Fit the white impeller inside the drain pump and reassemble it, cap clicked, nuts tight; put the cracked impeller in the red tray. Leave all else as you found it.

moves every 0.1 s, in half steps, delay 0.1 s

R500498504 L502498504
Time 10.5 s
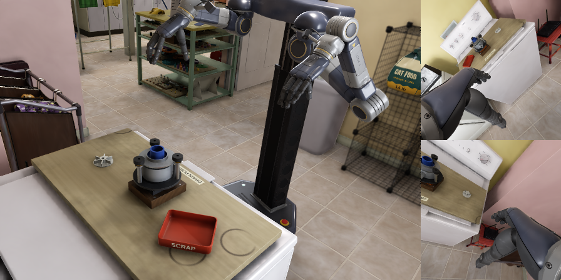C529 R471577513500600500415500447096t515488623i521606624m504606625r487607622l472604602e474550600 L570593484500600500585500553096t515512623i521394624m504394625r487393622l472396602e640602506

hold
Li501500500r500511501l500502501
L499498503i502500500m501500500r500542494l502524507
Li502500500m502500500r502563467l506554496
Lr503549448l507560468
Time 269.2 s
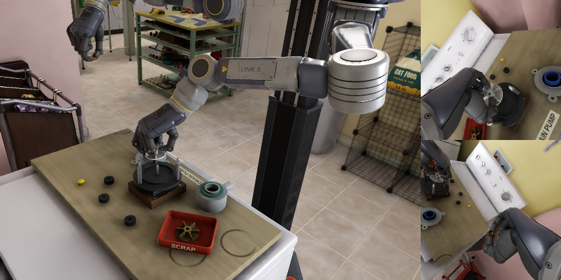C529 R421573478500600500471500404004t517533606i518559608m506545563r490543556l478542551e453535575 L474611417499600499596501528007t517469607i519440609m506455563r490457556l478459551e565544383

L506524500501498499500
hold
hold
hold
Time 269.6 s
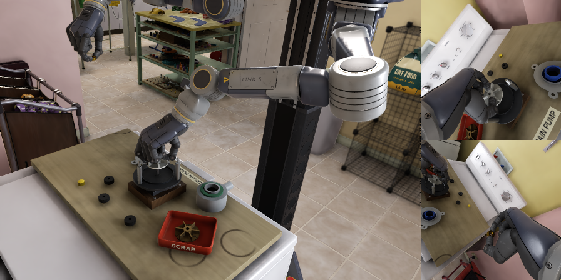C529 R420573478500600500471500404004t517533606i518559608m506545563r490543556l478542551e453535575 L474614417500600500596500528007t517469607i519440609m506455563r490457556l478459551e566546383

hold
L503504500
L503508500
L503510500
L503510500
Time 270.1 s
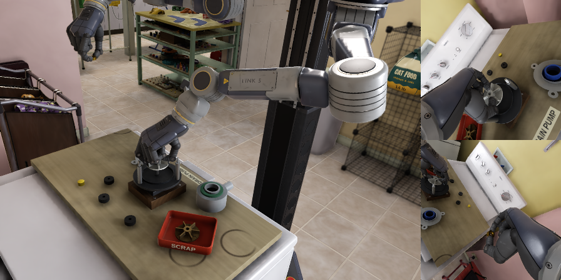C529 R420573478500600500471500404004t517533606i518559608m506545563r490543556l478542551e453535575 L474616416500600500596500528007t517469607i519440609m506455563r490457556l478459551e566547383

L503510500
L503510500
L503510500
L504510501
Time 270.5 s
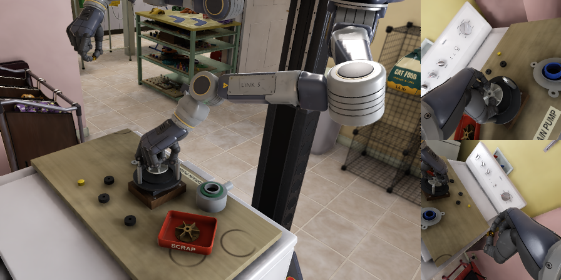C529 R420573478500600500471500404004t517533606i518559608m506545563r490543556l478542551e453535575 L474618416500600500596500528007t517469607i519440609m506455563r490457556l478459551e566549384

L506510500
L504510499
L503512500
L503512500
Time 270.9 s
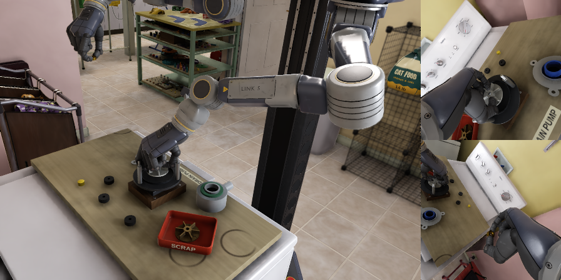C529 R420573478500600500471500404004t517533606i518559608m506545563r490543556l478542551e453535575 L474620416500600500596500528007t517469607i519439609m506455563r490457556l478459551e566550384

L503512500
L503512500
L504512501e496500501
L504512501e496500501
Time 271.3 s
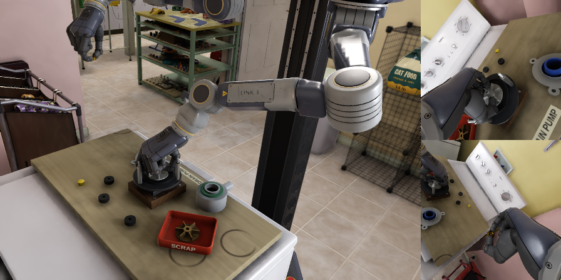C529 R420573478500600500471500404004t517533606i518559608m506545563r490543556l478542551e453535575 L474623416500600500596500528007t517469607i519440608m506455563r490457556l478459551e565551384

L503514500
L503516500
hold
hold
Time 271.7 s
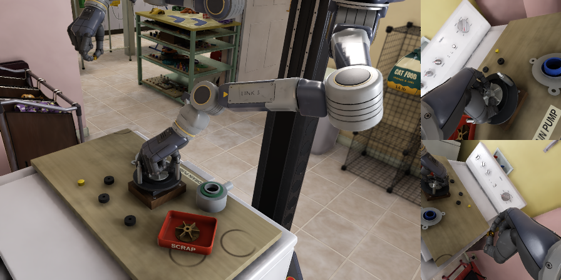C529 R421572478500600500471500404004t517533606i518559608m506545563r490543556l478542551e453535575 L474623416499600500596501528007t517469606i519439608m506455563r490457556l478459551e565551384

L499500499500500500500
hold
hold
hold
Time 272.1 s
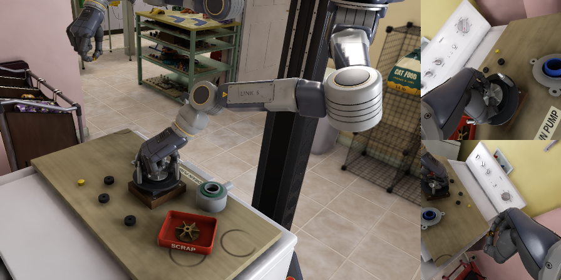C529 R420573478500600500471500404004t517533606i518559608m506545563r490543556l478542551e453535575 L474623416499600500596501528007t517469607i519440608m506455563r490457556l478459551e565551384

hold
L503498500
hold
hold
hold
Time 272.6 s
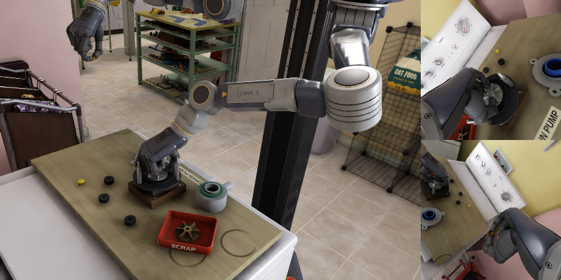C529 R420573478500600500471500404004t517533606i518559608m506545563r490543556l478542551e453535575 L474623416499600500596501528007t517469607i519440608m506455563r490457556l478459551e565551384

Lt501493497i501507497
Lt500498499i500503499
Lt500501500i500499500
Lt500503500i500498500
Lt500504500i500496500
Lt500505502i500495500
